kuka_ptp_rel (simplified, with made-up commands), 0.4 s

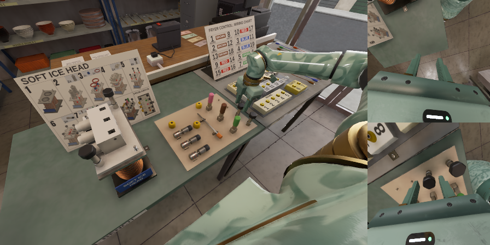R joints 97 85 -103 96 -118 90 89, 409 -526 73, -1 1 -100, -97 26 1, 49. L joints 143 58 -109 115 -103 121 -108, 403 275 330, 0 0 -100, -85 52 0, 40. Torso joints 290. Base. Camera 150 -42 515, 54 -35 -76, -54 -84 0

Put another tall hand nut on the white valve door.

R: PTP_REL {A1 -0.61, A2 -0.12, A3 -0.17, A4 -0.23, A5 0.60, A6 -1.16, A7 0.31}
